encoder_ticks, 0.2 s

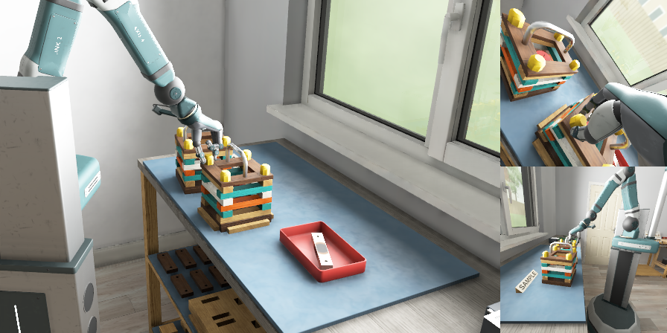R joints 55 11 138 -8 -11, 315 -348 176, -7 -9 -99, 69 -72 1, 12, tips 15 27 125, 16 64 126, 6 44 74. Torso joints 663. Base. Camera -1036 -507 714, 92 3 -38, 4 -100 3
2673,2179,3622,1955,1925,12,15,27,125,16,64,126,6,44,74,663,0,0,2048

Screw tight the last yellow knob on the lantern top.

2700,2177,3644,1927,2239,0,16,37,122,17,56,123,6,44,72,663,0,0,2048
